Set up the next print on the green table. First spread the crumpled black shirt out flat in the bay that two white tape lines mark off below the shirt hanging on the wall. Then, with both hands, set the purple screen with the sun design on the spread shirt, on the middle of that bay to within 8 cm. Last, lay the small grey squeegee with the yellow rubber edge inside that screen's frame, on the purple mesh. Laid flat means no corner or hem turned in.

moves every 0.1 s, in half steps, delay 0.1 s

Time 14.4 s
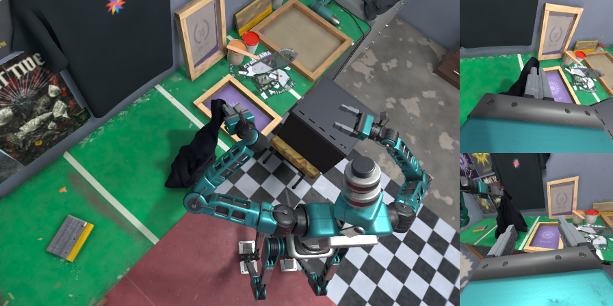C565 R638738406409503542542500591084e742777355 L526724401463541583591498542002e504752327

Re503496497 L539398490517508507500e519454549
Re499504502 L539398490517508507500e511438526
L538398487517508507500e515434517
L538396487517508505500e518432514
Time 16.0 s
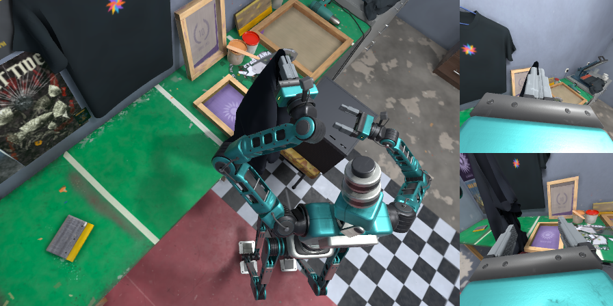C565 R638738406409503542542500591084e742777355 L553651392477500597597500523002e524711342

hold
hold
hold
hold
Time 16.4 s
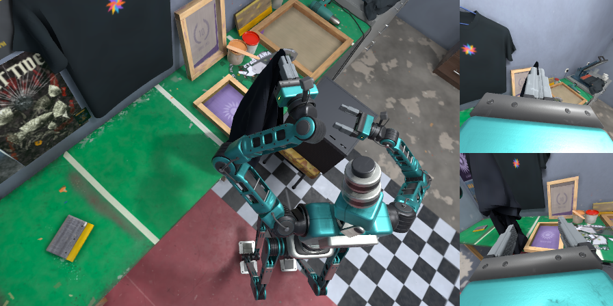C565 R638738406409503542542500591084e742777355 L554651392477500597597500523002e524711342

hold
hold
hold
hold
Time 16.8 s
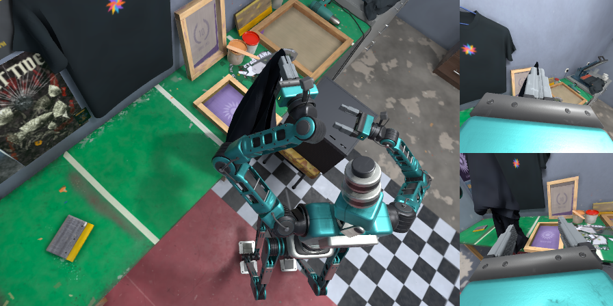C565 R638738406409503542542500591084e742777355 L554651392477500597597500523002e524711342

hold
hold
hold
hold
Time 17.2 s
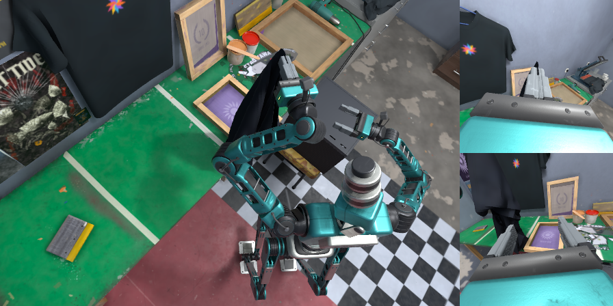C565 R638738406409503542542500591084e742777355 L554651392477500597597500523002e524711342

hold
hold
hold
hold
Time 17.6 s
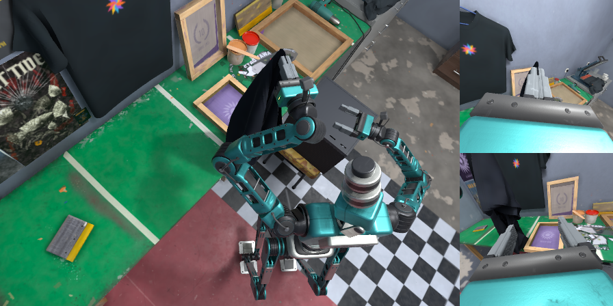C565 R638738406409503542542500591084e742777355 L554651392477500597597500523002e524711342

hold
hold
hold
hold
